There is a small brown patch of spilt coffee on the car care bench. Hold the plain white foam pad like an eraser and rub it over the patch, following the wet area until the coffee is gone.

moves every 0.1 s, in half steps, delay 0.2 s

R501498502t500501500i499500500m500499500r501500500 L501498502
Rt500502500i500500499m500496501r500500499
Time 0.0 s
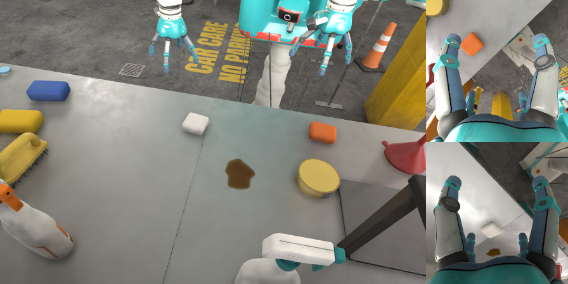C549 R476617433500600500598500480126t500427623i572500623m500572623r428500623e448577498 L578595407500600501402499520126t500573623i573500623m500427623r427500623e645557428

Rt500504501i499500499m500484505r501500499
Rt500505501i498500499m500484504r502500499
Rt500505501i496500500m500484503r504500500
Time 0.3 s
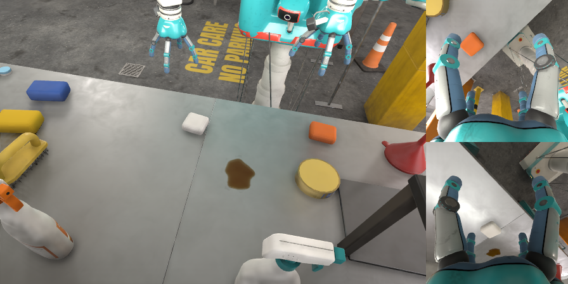C549 R476617433500600500598500480126t500428623i572500623m500572623r428500623e448577498 L578595407500600501402499520126t500573623i573500623m500427623r427500623e645557428

Rt500505501i495500501m500484502r505500501
Rt500505501i494500501m500484501r506500501
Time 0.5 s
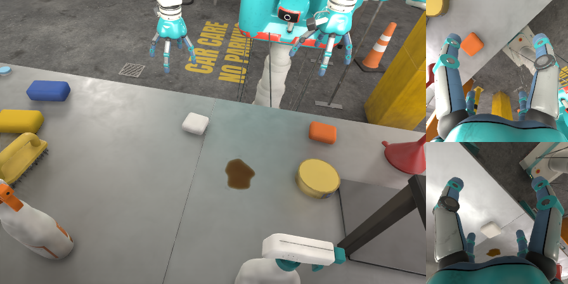C549 R476617433500600501598500480116t500431624i571500623m500561627r429500623e448577498 L578595406500600501402499520126t500573623i573500623m500427623r427500623e645557428

Rt500505500i494500500m500484500r506500500
Rt500505500i495500500m500484499r505500500
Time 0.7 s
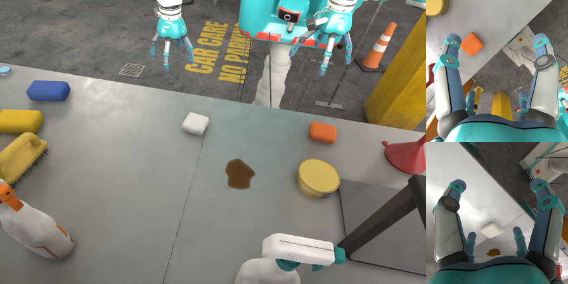C549 R476617433500600501598500480104t500435625i568500623m500552628r432500623e448577498 L578595406500600501402499520126t500573623i573500623m500427623r427500623e645557428

Rt500505500i496500500m500484498r504500500
Rt500506499m500484497
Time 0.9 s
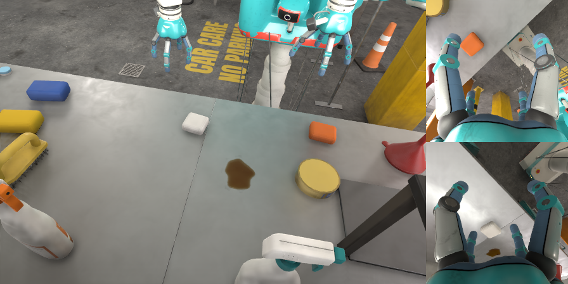C549 R476617433500600501598500480094t500437625i565500623m500545628r435500623e448577498 L578595406500600501402499520126t500573623i573500623m500427623r427500623e645557428

Rt500506499i498500500m500484496r502500500
Rt500508499m500485495
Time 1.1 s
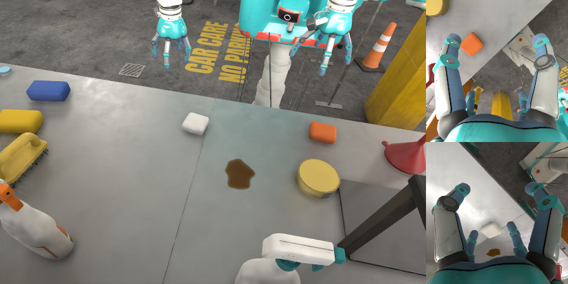C549 R476617433500600501598500480078t500441625i561500623m500533628r439500623e448577498 L578595406500600501402499520126t500573623i573500623m500427623r427500623e645557428

Rt500507499m500485494
Rm500486493
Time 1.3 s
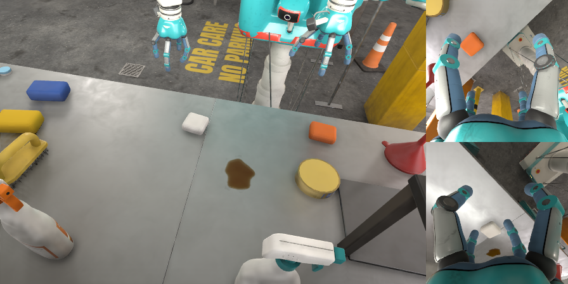C549 R476617433500600501598500480068t500444625i560500623m500526626r440500623e448577498 L578595406500600501402499520126t500573623i573500623m500427623r427500623e645557428

R499496503m500486493
R500494504m500487492
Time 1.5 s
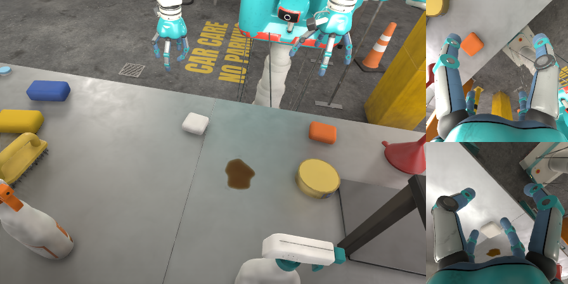C549 R476617433500600501598500480051t500450624i560500623m500515622r440500623e448577498 L578595406500600501402499520126t500573623i573500623m500427623r427500623e645557428

Rm500488491
Rm500488491
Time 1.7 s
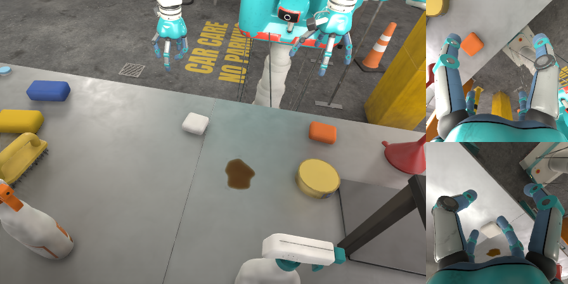C549 R476617433500600501598500480043t500452623i560500623m500508619r440500623e448577498 L578595406500600501402499520126t500573623i573500623m500427623r427500623e645557428

R501496502m500489490
Rm500490489
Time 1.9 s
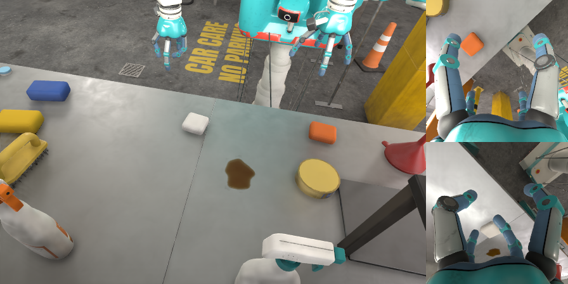C549 R476616433500600501598500480033t500452623i560500623m500499613r440500623e448577498 L578595406500600501402499520126t500573623i573500623m500427623r427500623e645557428

R501496502498498501500m500491489
R503496501498494504500m500493490
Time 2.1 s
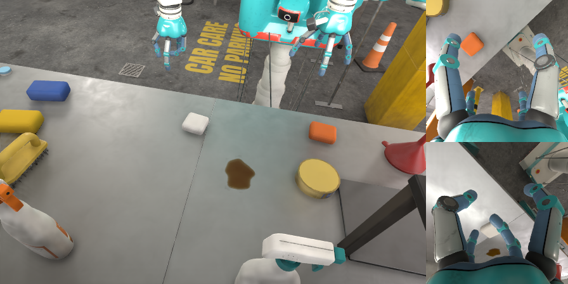C549 R476616433500600501598500480026t500452623i560500623m500492608r440500623e448577498 L578595406500600501402499520126t500573623i573500623m500427623r427500623e645557428

R503496498496488509500m500495491
R507496496494482510500m500497493
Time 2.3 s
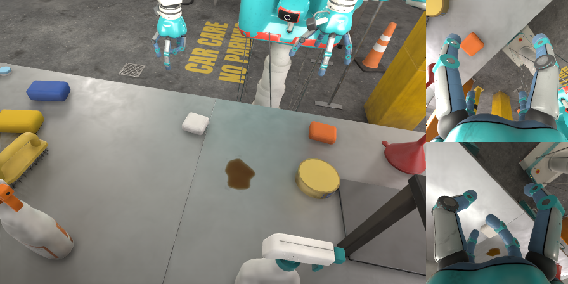C549 R476616433500600500598500480022t500452623i560500623m500488603r440500623e448577498 L578595406500600501402499520126t500573623i573500623m500427623r427500623e645557428

R509496495494480513500m500499494
R509496492492480514500m500499495
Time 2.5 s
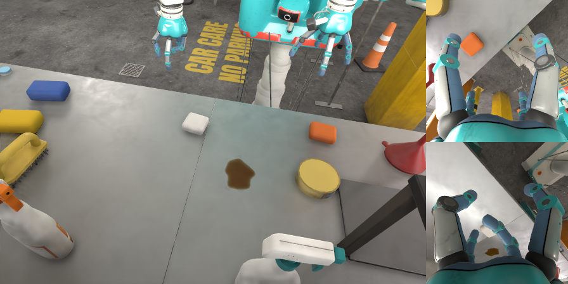C549 R476616432497600499599503485017t500452623i560500623m500483595r440500623e448577498 L578595407500600501402499520126t500573623i573500623m500427623r427500623e645557428

R514494488490478515500m500500495
R516492484490476515500m500500495
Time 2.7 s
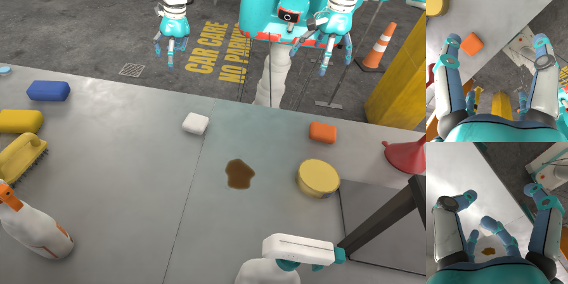C549 R477616432493600496599507492016t500452623i560500623m500482591r440500623e448577497 L578595406500600501402499520126t500573623i573500623m500427623r427500623e645557428

R517492481491474517500m500500495
R519494480489472518500m500500495
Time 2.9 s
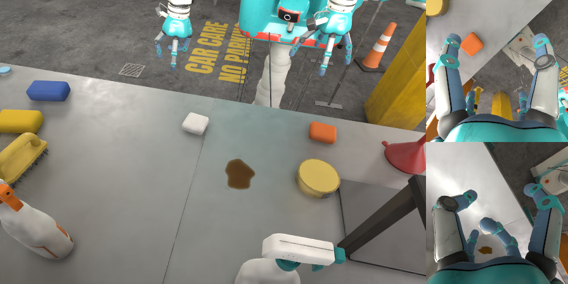C549 R478616430488599492599512500016t500452623i560500623m500482588r440500623e449577496 L578595406500600501402499520126t500573623i573500623m500427623r427500623e645557428

R521492476489472518500m500501495
R525492474490472519500m500501495
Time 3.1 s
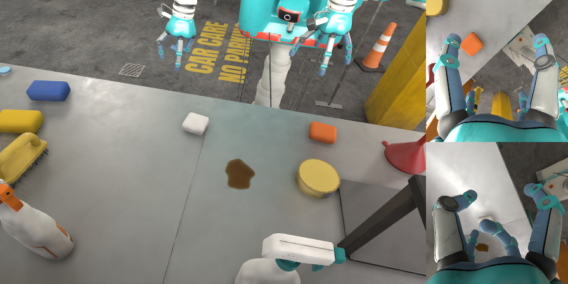C549 R480615428483598487598518509016t500452623i560500623m500482585r440500623e450576494 L578595406500600501402499520126t500573623i573500623m500427623r427500623e645557428

R525492474489470520500
R525490472489470520500
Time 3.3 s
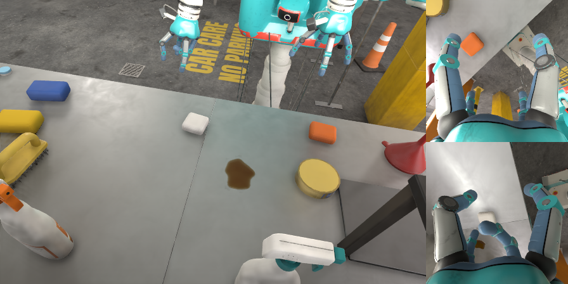C549 R482615425478596481595525519016t500452623i560500623m500482582r440500623e451576492 L578595406500600501402499520126t500573623i573500623m500427623r427500623e645557428

R524490473489470520500
R525492474488470519500
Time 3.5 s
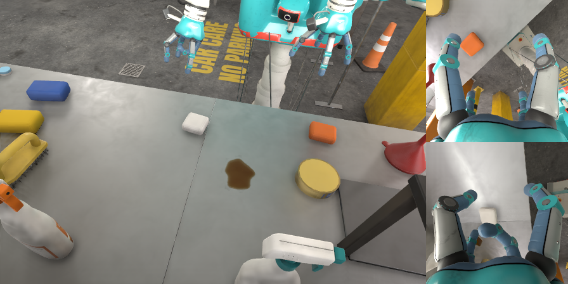C549 R484614422474594477591532526017t500452623i560500623m500483580r440500623e452576489 L578595406500600501402499520126t500573623i573500623m500427623r427500623e645557428

R525492474488470519500
R524492473490470519500
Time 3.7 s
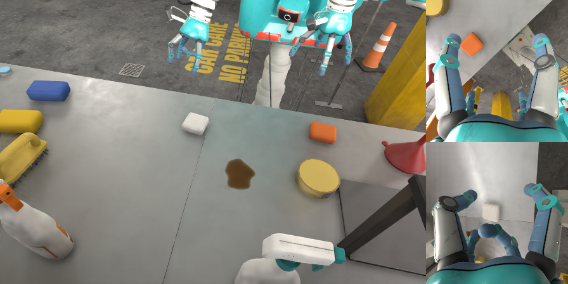C549 R487613418470590468583541536017t500452623i560500623m500483579r440500623e454576487 L578595406500600501402499520126t500573623i573500623m500427623r427500623e645557428

R524492473490470519500
R523490475488472519500
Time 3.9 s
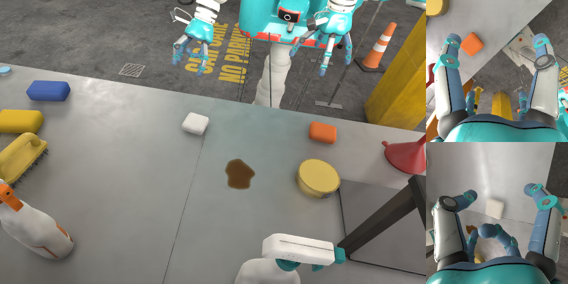C549 R489613415468586460576549543017t500452623i560500623m500483579r440500623e455576486 L578595406500600501402499520126t500573623i573500623m500427623r427500623e645557428

R521492476488472519500
R519494480489472518500
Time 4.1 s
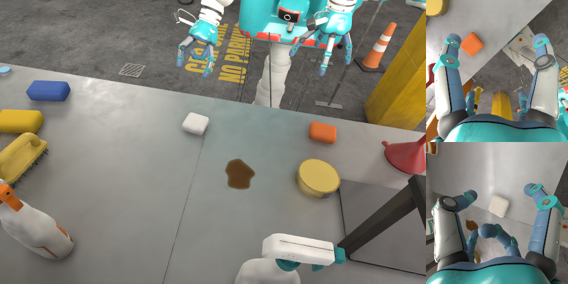C549 R492612411466582453566556550017t500452623i560500623m500483579r440500623e456576484 L578595406500600501402499520126t500573623i573500623m500427623r427500623e645557428

R516494484491474517500
R514494485491476517500
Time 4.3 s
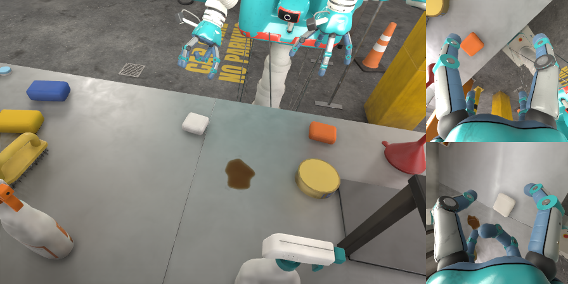C549 R494611408466577446557563554017t500452623i560500623m500483579r440500623e457576483 L578595406500600501402499520126t500573623i573500623m500427623r427500623e645557428

R511494487492478514500
R508494491492478514500
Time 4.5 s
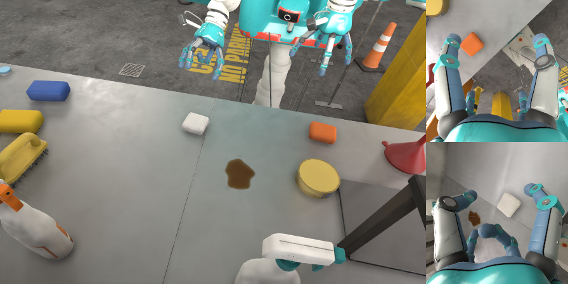C549 R496611406467573440547568557017t500452623i560500623m500483579r440500623e457577483 L578595406500600501402499520126t500573623i573500623m500427623r427500623e645557428

R506496494494480513500
R505498497494484510500
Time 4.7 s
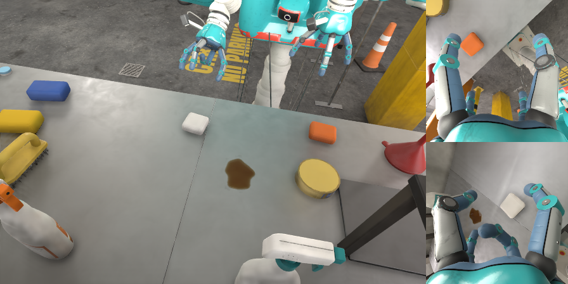C549 R497610404468569435538572558017t500452623i560500623m500483579r440500623e457577483 L578595406500600501402499520126t500573623i573500623m500427623r427500623e645557428

R504498500493486508500
hold
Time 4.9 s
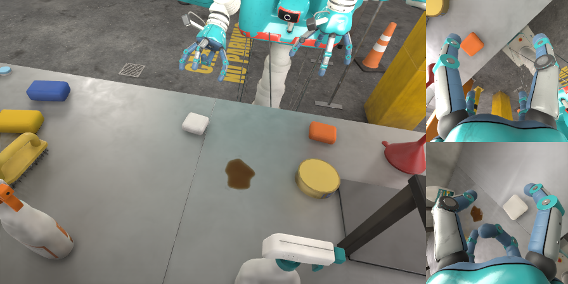C549 R498610403470566431529575559017t500452623i560500623m500483579r440500623e456577484 L578595406500600501402499520126t500573623i573500623m500427623r427500623e645557428

R499496503
R499496503500500500500
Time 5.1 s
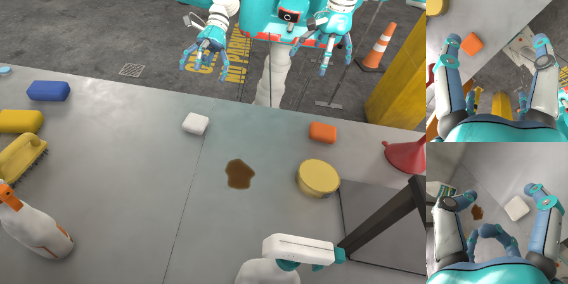C549 R499610403471564429525577559017t500452623i560500623m500483579r440500623e456577484 L578595406500600501402499520126t500573623i573500623m500427623r427500623e645557428

R501496502
R501498502
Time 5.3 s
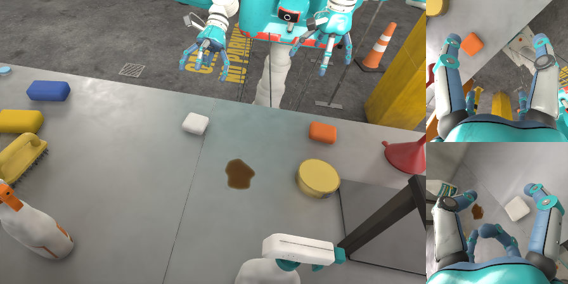C549 R499610403472563427523578559017t500452623i560500623m500483579r440500623e455577485 L578595406500600501402499520126t500573623i573500623m500427623r427500623e645557428

R500506500e500508500 L499506503e500508500
R498520501e499526498 L501520502e502522499
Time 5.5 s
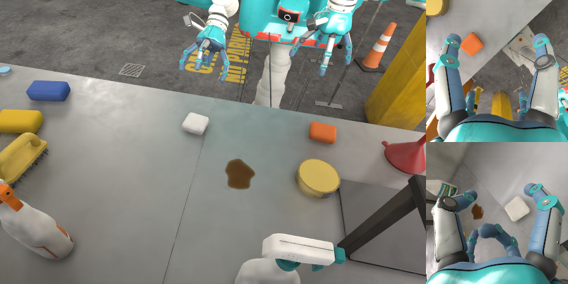C549 R499610403472563427523578559017t500452623i560500623m500483579r440500623e455577485 L578595406500600501402499520126t500573623i573500623m500427623r427500623e645557428

R499536503e499542498 L501536502e501538497
R501546502e499552498 L500546500e502546496
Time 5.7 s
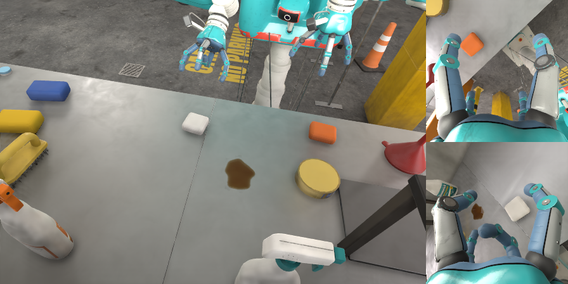C549 R499610403472563427523578559017t500452623i560500623m500483579r440500623e455577485 L578595406500600501402499520126t500573623i573500623m500427623r427500623e645558428

R501550502e499554498 L501550502e501548495
R501544502500500500500e499550498 L501544502e501546495
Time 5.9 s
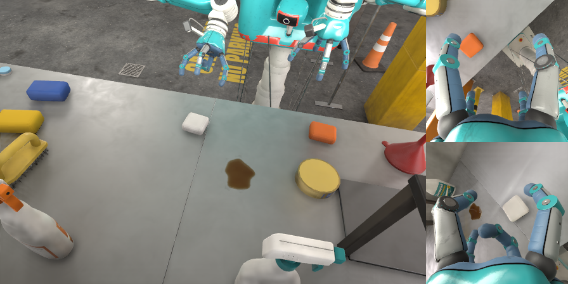C549 R498615403472563428523578559017t500452623i560500623m500483579r440500623e455582485 L578600407500600501402499520126t500573623i573500623m500427623r427500623e645562427

R501536502e499540498 L501536502e501540497
R501536502e499542498 L499536503e501540497
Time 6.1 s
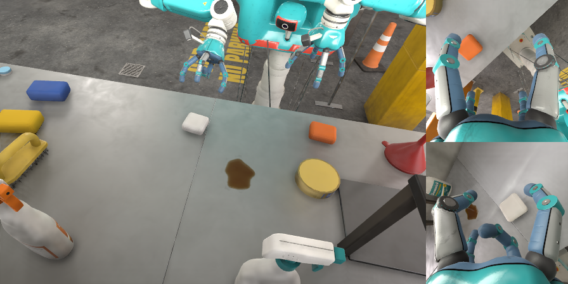C549 R498621403472563427523578559017t500452623i560500623m500483579r440500623e455588484 L578606406500600501402499520126t500573623i573500623m500427623r427500623e645567427

R499540503e499546498 L499538503e500542496
R499532503e499540498 L501532502e500536496
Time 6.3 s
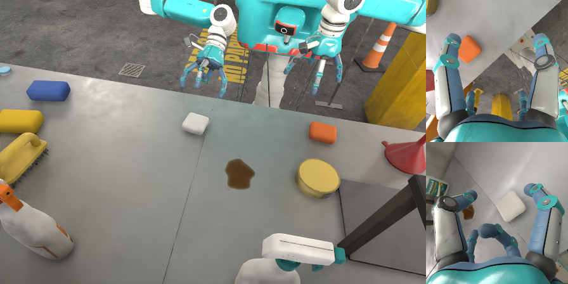C549 R499626403472563428523578559017t500452623i560500623m500483579r440500623e455592484 L578610406500600501402499520126t500573623i573500623m500427623r427500623e645572426

R501530502e498538497 L501530502e501534497
R501534502e498542497 L501534502e500540496
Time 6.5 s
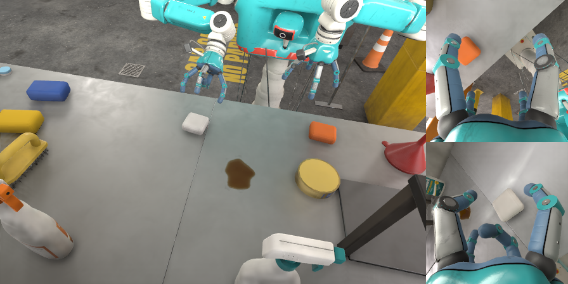C549 R499629403472563428523578559017t500452623i560500623m500483579r440500623e455597484 L578614406500600501402499520126t500573623i573500623m500427623r427500623e646576426

R501530502e498542497 L499532503e500540496
R501518502e498534497 L499520503e499530498
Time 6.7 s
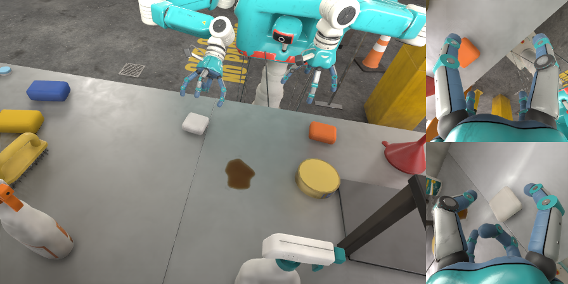C549 R499634403472563428523578559017t500452623i560500623m500483579r440500623e455601484 L578619406500600501402499520126t500573623i573500623m500427623r427500623e646580426

hold
L502496503
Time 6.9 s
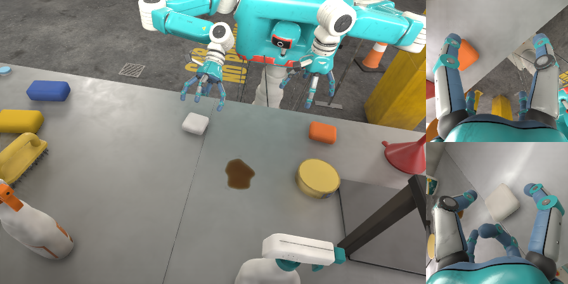C549 R498638403472563428523578559017t500452623i560500623m500483579r440500623e454606483 L578623406500600501402500520126t500573623i573500623m500427623r427500623e646585425

hold
hold
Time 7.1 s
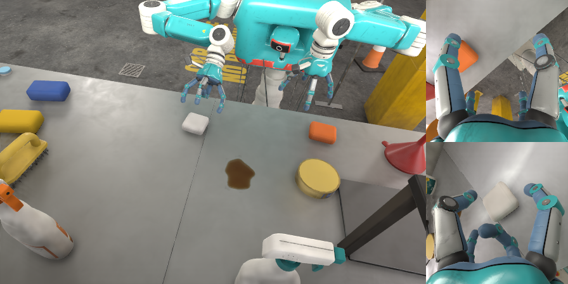C549 R499639403472563428523577559017t500452623i560500623m500483579r440500623e454608483 L578624406500600501402500520126t500573623i573500623m500427623r427500623e646586425

hold
R496506493502500499500
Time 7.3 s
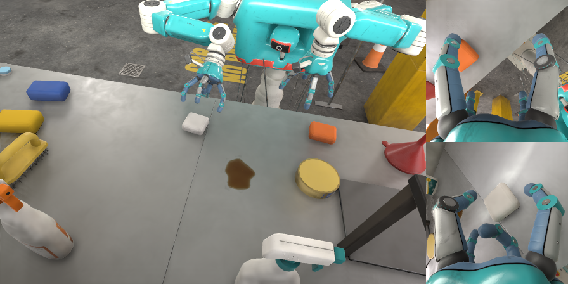C549 R499638403472563427523578559017t500452623i560500623m500483579r440500623e454608483 L578623407500600501402499520126t500573623i573500623m500427623r427500623e646586425

R492514482506500499500
R488528470508498498500
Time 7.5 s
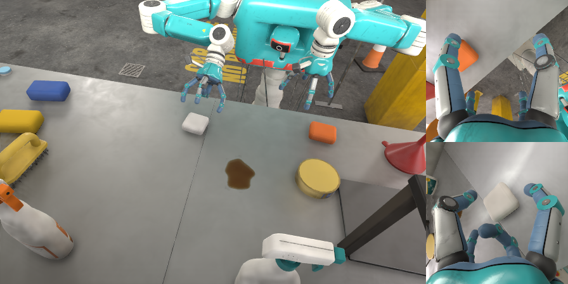C549 R499639403472563428523578559017t500452623i560500623m500483579r440500623e454608483 L578624406500600501402499520126t500573623i573500623m500427623r427500623e646586425

R486536464508498498500
R489534472505500497500
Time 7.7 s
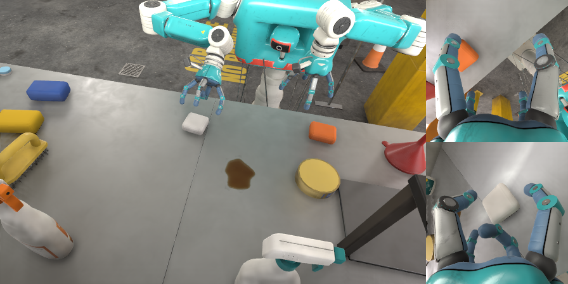C549 R498641401473565429523576560017t500452623i560500623m500483579r440500623e455609482 L578624407500600501402499520126t500573623i573500623m500427623r427500623e646586425

R493522483
R496510493
